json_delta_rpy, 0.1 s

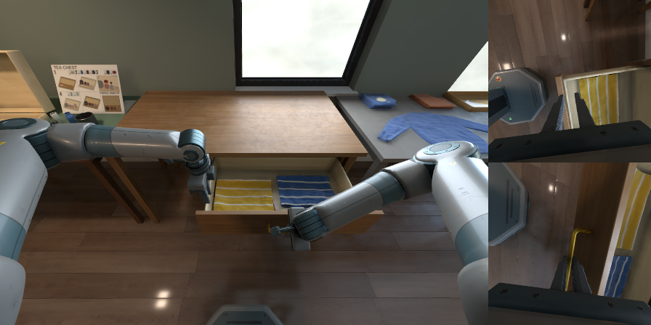R 448 -175 709, 34 0 -94, 94 1 34, 12. L 525 139 841, 5 0 -100, 100 0 5, 26. Base. Head 0 45. Camera 135 0 1414, 70 0 -71, 0 -100 0

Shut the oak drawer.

{"right": {"position": {"x": 4.0, "y": 0.1, "z": 1.0}, "grip": 0.00}}
